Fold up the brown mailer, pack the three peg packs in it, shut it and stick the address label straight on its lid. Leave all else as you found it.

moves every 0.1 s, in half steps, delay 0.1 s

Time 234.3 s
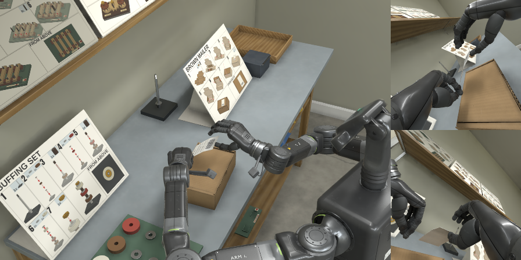C539 R502742536424545546466411531031t515524624i521570626m504570625r487570621l473572609e605766557 L477761522502591542497542409000t515447621i526449623m503452623r488449622l473447609e478733403

R504498502t500500501
hold
Lt495510502
hold
hold
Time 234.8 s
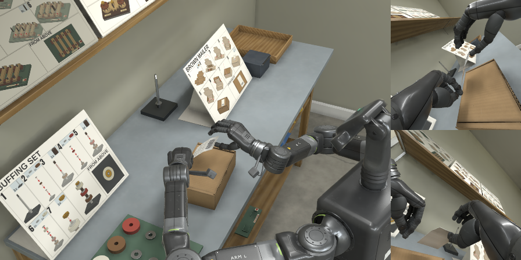C539 R502742536424545546466411531031t515524625i521570626m504570625r487570621l473572609e605766557 L477761522502591542497542409000t515447621i526449623m503452623r488449622l473447609e478733403

R504528500500502500500t499500500 Lt495510503
R507556499500504500500
R513568498e519536490
R517558493e523528494
R522550493e523526494
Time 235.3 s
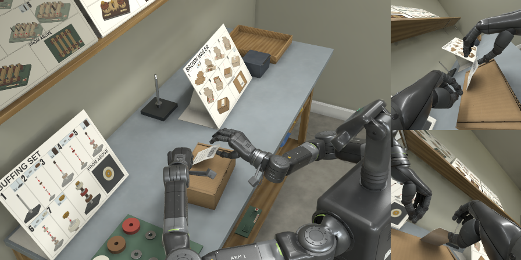C539 R504753536425545548467411531031t514524625i521570626m504570625r487570621l473572609e608771555 L477761522502591542497542409000t515447620i526449623m503452623r488449622l473447609e478733403

R520544492e521524495
R517536493t501500500e515518497 Lm499495503
R513524496
R508512497
hold
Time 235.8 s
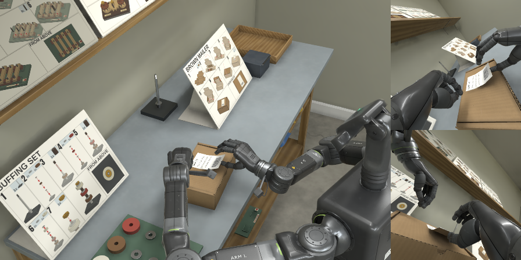C539 R508763534425545548467411531031t515524625i521570626m504570625r487570621l473572609e613777554 L477761522502591542497542409000t515448620i526449623m503452623r488449622l473447609e478733403

hold
hold
L515502528497504501500
Rt500500499 L529508558493506501500
L535512572490508502500
